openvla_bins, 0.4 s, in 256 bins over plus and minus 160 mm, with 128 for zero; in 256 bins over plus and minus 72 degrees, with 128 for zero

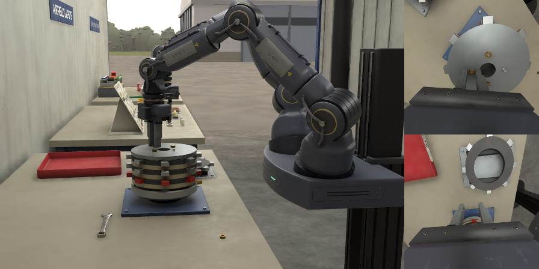R -138 -52 1688, 0 98 17, 99 -2 10, 33. L -145 26 1471, 0 98 18, 68 13 -73, 19. Base. Camera 1289, 0 -98 -18

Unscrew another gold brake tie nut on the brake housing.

128 128 128 128 128 128 77 128 127 128 128 216 144 45 128 128 128
